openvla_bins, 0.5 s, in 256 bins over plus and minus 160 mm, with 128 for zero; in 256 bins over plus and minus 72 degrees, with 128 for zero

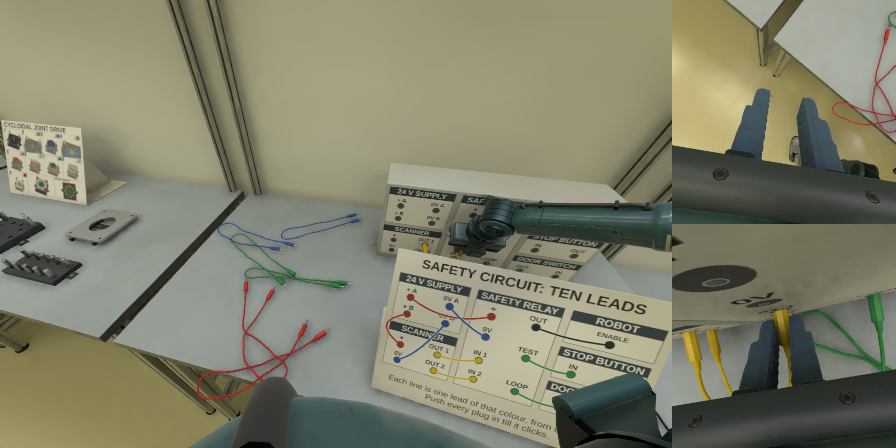R 344 68 669, 11 38 92, 97 15 -18, 11. L -472 95 226, -11 39 91, 97 -15 18, 25. Base. Head -13 40. Camera 586, 0 -77 -64

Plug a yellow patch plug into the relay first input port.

128 128 129 127 128 128 0 128 128 128 128 128 128 57 128 128 128 128 128
